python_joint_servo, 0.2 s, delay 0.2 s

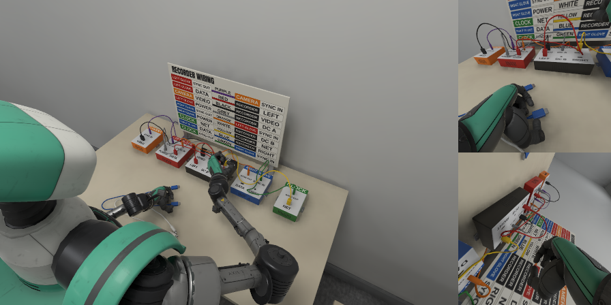R joints 54 39 -84 96 -42 -30 23, 598 -48 157, 97 -13 -18, 13 99 0, 0, tips 18 36 106, 19 58 107, 6 44 74, -10 40 66, -21 39 60. L joints -17 12 -25 117 -25 -56 81, 392 97 7, 28 -38 -88, -81 -59 0, 16, tips 17 -25 106, 17 -69 107, 6 -43 74, -10 -40 66, -22 -39 60. Torso joints 319. Base. Camera -26 -421 917, 61 36 -70, 50 -87 -1
right.servo_j([0.943, 0.688, -1.467, 1.681, -0.742, -0.523, 0.395])
right.gripper.move(0.000)
right.move_thumb(0.018, 0.036, 0.106)
right.move_index(0.019, 0.058, 0.107)
right.move_middle(0.006, 0.044, 0.074)
right.move_ring(-0.010, 0.040, 0.066)
right.move_little(-0.021, 0.039, 0.060)
left.servo_j([-0.292, 0.217, -0.435, 2.038, -0.430, -0.979, 1.418])
left.gripper.move(0.016)
left.move_thumb(0.017, -0.025, 0.106)
left.move_index(0.017, -0.069, 0.107)
left.move_middle(0.006, -0.043, 0.074)
left.move_ring(-0.010, -0.040, 0.066)
left.move_little(-0.022, -0.039, 0.060)
torso.move(0.319)
base.move(0.000, 0.000, 0.000)

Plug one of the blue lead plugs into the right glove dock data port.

right.servo_j([0.944, 0.687, -1.468, 1.679, -0.740, -0.521, 0.394])
right.move_index(0.019, 0.058, 0.108)
right.move_ring(-0.010, 0.040, 0.065)
left.servo_j([-0.280, 0.203, -0.439, 1.988, -0.447, -0.945, 1.434])
left.move_ring(-0.011, -0.040, 0.066)
left.move_little(-0.021, -0.038, 0.060)
